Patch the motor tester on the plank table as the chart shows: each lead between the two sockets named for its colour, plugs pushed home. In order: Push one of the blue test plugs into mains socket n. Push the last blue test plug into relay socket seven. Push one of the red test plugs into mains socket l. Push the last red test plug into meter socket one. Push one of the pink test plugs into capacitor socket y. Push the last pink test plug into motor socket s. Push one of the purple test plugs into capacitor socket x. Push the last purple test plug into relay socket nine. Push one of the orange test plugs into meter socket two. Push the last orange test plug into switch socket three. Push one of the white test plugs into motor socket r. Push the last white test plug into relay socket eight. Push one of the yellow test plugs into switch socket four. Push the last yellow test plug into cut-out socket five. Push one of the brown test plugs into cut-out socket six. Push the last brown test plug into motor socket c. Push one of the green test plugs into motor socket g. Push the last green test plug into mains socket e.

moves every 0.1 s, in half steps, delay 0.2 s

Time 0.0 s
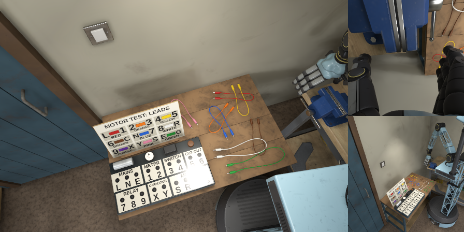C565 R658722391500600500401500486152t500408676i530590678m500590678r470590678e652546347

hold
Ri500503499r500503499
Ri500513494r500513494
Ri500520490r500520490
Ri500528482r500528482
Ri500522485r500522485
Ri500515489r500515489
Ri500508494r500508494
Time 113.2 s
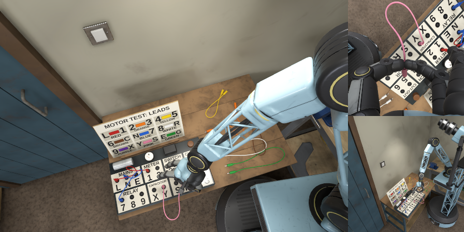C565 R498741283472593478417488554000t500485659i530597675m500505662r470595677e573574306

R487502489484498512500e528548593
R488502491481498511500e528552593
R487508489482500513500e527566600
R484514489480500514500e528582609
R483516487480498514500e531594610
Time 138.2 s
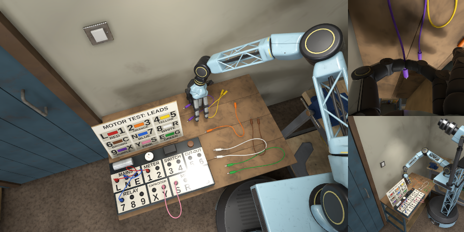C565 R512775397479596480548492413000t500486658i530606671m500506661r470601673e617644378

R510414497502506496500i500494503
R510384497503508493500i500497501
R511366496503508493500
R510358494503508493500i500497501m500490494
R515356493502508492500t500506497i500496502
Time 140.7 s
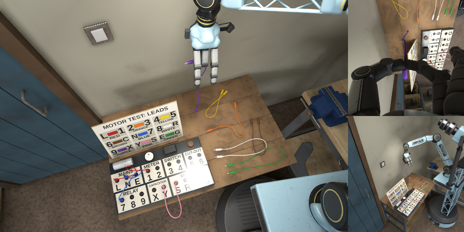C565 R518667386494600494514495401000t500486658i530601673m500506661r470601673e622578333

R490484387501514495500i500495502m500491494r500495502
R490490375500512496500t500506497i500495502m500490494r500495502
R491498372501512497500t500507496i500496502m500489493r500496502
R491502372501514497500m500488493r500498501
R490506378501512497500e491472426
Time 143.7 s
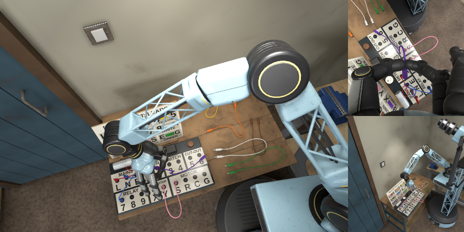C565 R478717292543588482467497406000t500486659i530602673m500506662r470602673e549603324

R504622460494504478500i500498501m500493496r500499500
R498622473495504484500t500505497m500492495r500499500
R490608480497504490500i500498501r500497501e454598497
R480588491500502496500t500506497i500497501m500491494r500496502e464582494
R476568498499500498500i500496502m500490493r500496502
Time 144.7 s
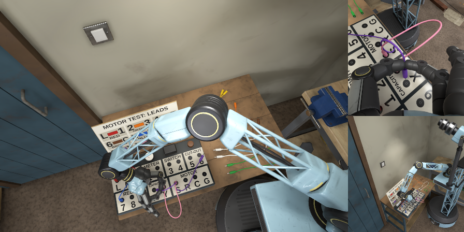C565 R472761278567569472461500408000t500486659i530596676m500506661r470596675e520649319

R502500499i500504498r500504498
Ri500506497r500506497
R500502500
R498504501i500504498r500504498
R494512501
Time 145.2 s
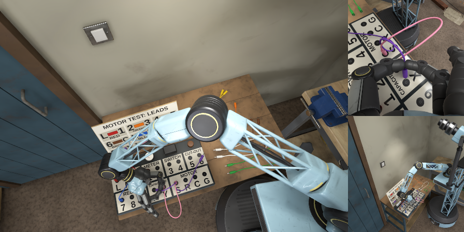C565 R472762278566569472461500408000t500486659i530598675m500506661r470598674e520649319

R491520501
R490522499
R495520499
R497516499
R497510502
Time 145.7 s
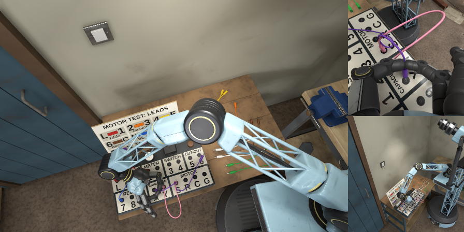C565 R470766278566569472461500408000t500486659i530602673m500506661r470602673e518653318

R490502503
R484498505m500493496
R480498505
R479500503t500505497i500501499m500492495r500501500
R479504503m500491495
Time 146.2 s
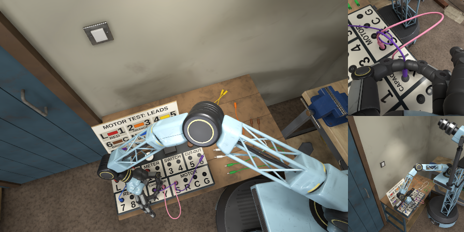C565 R468767278566569472461500408000t500486659i530602673m500506661r470602673e517655317

R479506503t500506497i500499500r500499501
R484510505i500499501m500490494
R490514503t500507497i500498502m500489494r500497501
R496514500t500507496i500497502m500489493r500496502
Ri500495502m500488493r500496502
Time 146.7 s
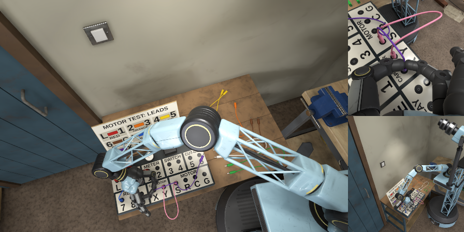C565 R463767279566569472461500408000t500486658i530602672m500506661r470602673e515658314

Ri500496502r500496502
Ri500496502
Rr500497501
hold
hold
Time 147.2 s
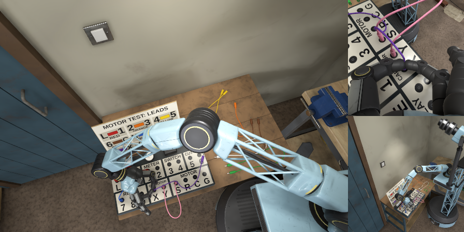C565 R462768280566570472461500408000t500486658i530597675m500506661r470597675e515660314

R502508499
R504512500i500499500
R504520500
R504528500
R506530499
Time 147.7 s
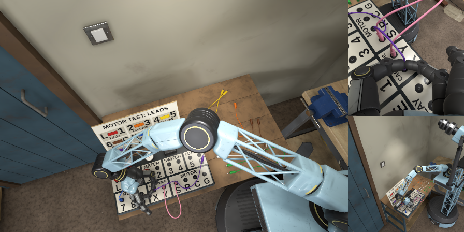C565 R463768280566570472461500408000t500486658i530595676m500506661r470595676e515660314

R508530498
R510530497
R511528498
hold
hold
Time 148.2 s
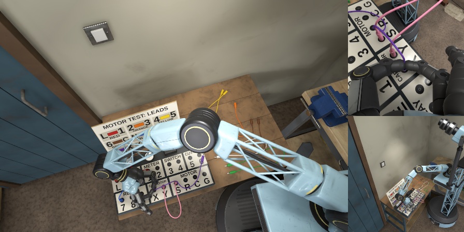C565 R463770279565570472461500408000t500485656i530594676m500506658r470595676e515660314

Rt500507499m500489496
R510522497t500503500i500508496m500495498r500508496
R510518497t500496502i500517491m500506501r500517491
R508512498t500491502i500526484m500514502r500525485
R508502498t500490503i500518489m500515503r500517489
R504488500t500491502i500514489m500513502r500515488
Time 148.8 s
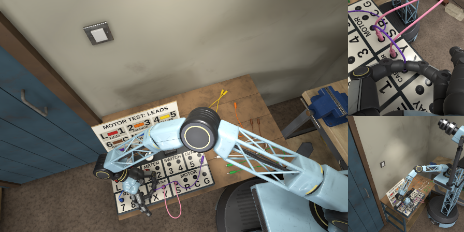C565 R463770279565570472461500408001t500485655i530605671m500509657r470605671e515660314

R488470507t500496501i500508493m500505501r500508493
R473460516t500499500m500501500
R457448530
R451438543i500501499
R453430549503502501500
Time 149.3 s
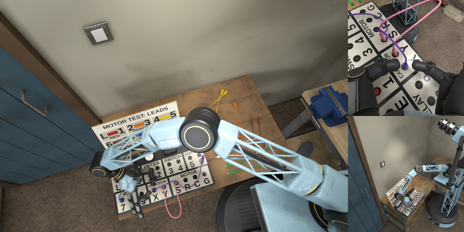C565 R460764282566570472461500408023t500476658i530624657m500522660r470624657e515658314

R464430549507504500500
R499438540516508504500e517452520
R532452530523514507500e545418552
R549456524527516510500e561410566
R555462521528518511500e565412561
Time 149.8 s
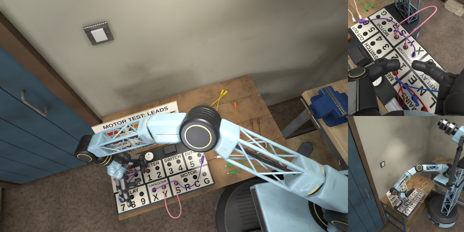C565 R453747294563573475456507410023t500476658i530625657m500522660r470624657e515654313

R562474521532524514500e569402549
R571484525533528515500e577404547
R575488527534528517500e581418549
R579494530535530519500e588430554
R583496530534534522500e597434554
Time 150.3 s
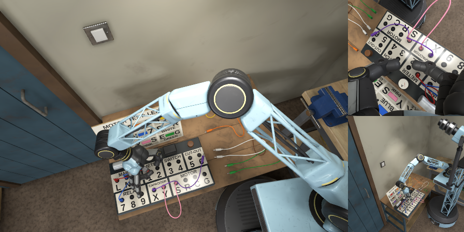C565 R470740300549586487436525427023t500476658i530625657m500522660r470624657e534628328

R590496530533536524500e601436549
R590498530532538525500e601442544
R587502529531540528500e595434522
R587506529529538529500e583420490
R584516527525536527500e564420466
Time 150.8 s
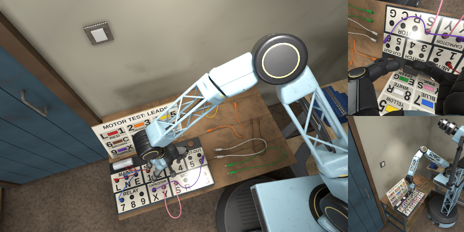C565 R492740309527596504411526462023t500476658i530625657m500522660r470624657e560609341

R577530528523534526500e544432460
R572542527520532525500e524450462
R561552520516526523500e502474473
R549562515511522519500
R541566515510520517500e467506485
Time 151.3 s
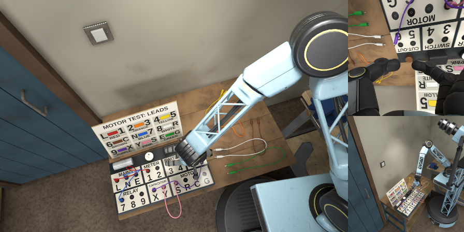C565 R513747316506598521400506497023t500476658i530625657m500522660r470624657e576591333

R535560512508516514500e464514491
R525548506506510510500
R513528506504506507500
hold
R502498499500500500500
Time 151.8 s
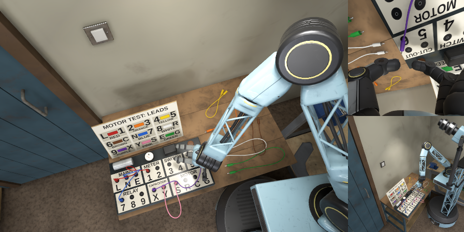C565 R522763319497596528401493512023t500476658i530625657m500522660r470624657e569593331

hold
R498500501
R499502498
R499512491500498500500
R499526479500496500500
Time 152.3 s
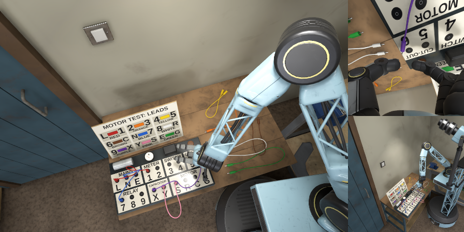C565 R523763319496596528401492512023t500476658i530625657m500522660r470624657e568594332

R498544469500492500500
R498556462500492500500
R497554472500494500500
R499544487t500502500m500498500
R501528495t500505500m500495500
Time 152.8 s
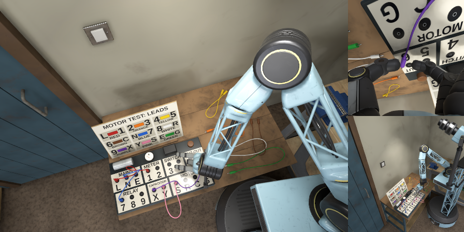C565 R522773312495596528400493507023t500476658i530625657m500522660r470624657e560603334

R502514499m500495500
Rt500503501m500495500
Rt500502501m500495500
Rt500502501m500495500
Rt500503501m500495500
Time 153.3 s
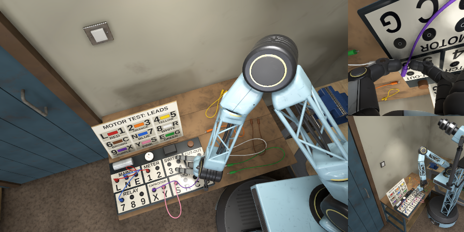C565 R522778311495596528400493506014t500479657i530625657m500517660r470624657e556609337

Rt500503501m500495500
Rt500504501m500495500
Rm500495500
Rt500504501m500495500
Rt500505501m500495500
